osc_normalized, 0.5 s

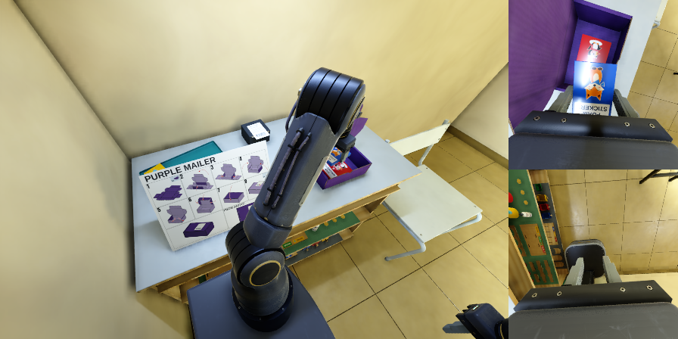R 413 -124 162, 0 0 -100, 0 -100 0, 36. L 522 450 169, 23 4 -97, 16 -99 0, 73. Base. Head 66 50. Camera 4 71 741, 26 58 -77, 91 -41 0

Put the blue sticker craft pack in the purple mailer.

[0.001, 0.002, 0.000, 0.000, 0.000, 0.000, 0.35, 0.446, 0.072, -0.370, 0.000, -0.008, -0.249, -0.24, 0.000, 0.000, 0.000, 0.000, 0.000]
